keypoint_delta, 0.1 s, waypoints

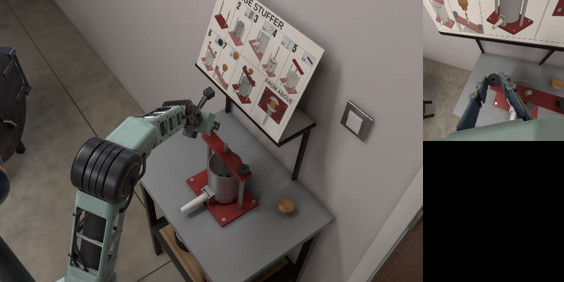R 2 949 875, 27 76 59, 91 0 -41, 32. Base. Camera 1224, 1 76 65, 100 -1 0

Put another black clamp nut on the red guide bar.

R500502497528500487470500514 B500500500
